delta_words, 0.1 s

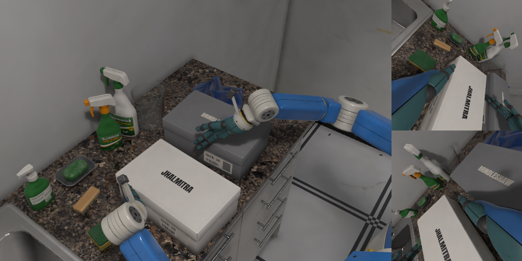R 15 880 860, -74 32 -59, -21 73 65, 29, tips 55 104 74, 26 141 100, 5 154 101. L -99 877 704, 65 21 73, 60 -74 -31, 27, tips 56 -104 74, 26 -140 102, 4 -153 102. Base. Camera 1972, 0 69 73, 100 0 0

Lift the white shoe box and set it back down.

R right 20 up 5 near 35 tipnear 2 ccw 7 tipleft 3 open 1t500500500i501502497m499500501 L right 24 up 1 near 22 tipaway 0 open 1t500500500i501497496m500500500 B500500500
